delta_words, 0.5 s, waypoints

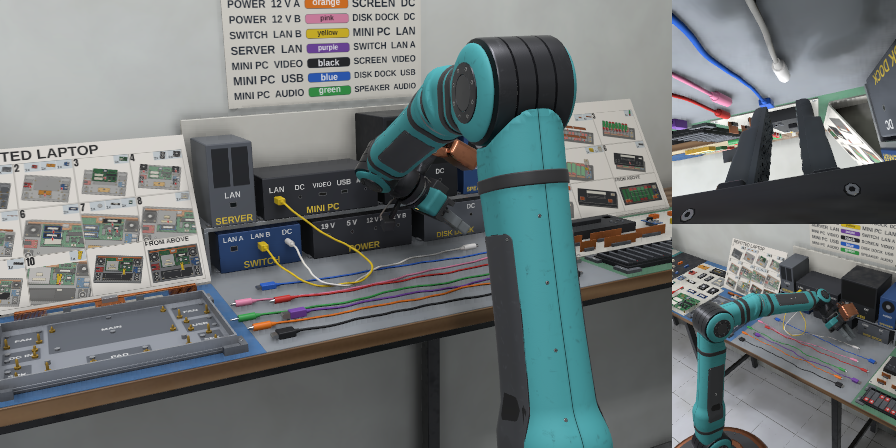R 240 359 1385, 72 63 29, -37 0 93, 20. Camera 415, -1 24 97, 100 4 0

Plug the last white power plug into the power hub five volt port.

R right 13 down 40 away 8 tipaway 2 ccw 1 tipright 5
